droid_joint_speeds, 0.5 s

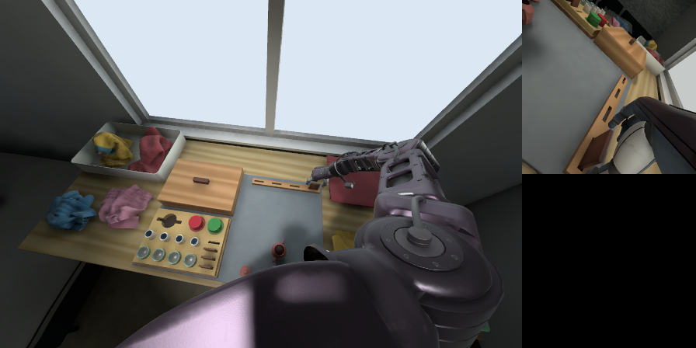R joints 56 57 -123 50 4 43 51, 394 -399 808, 0 0 -100, 50 87 0, 39, tips 12 3 105, 12 75 105, 5 36 62, -8 34 55, -18 33 50. Torso joints 802. Base. Head -21 57. Camera 116 -28 1510, 50 -19 -84, -35 -94 0

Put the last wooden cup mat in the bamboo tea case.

[0.00, 0.00, 0.00, 0.00, 0.00, 0.00, 0.00, 0.59, 0.000, 0.009, 0.000, 0.000, -0.015, 0.000, 0.000, 0.000, 0.000, 0.000, 0.000, 0.000, 0.000, 0.000, 0.000, 0.000, 0.000, 0.000, 0.000, 0.00, 0.00]
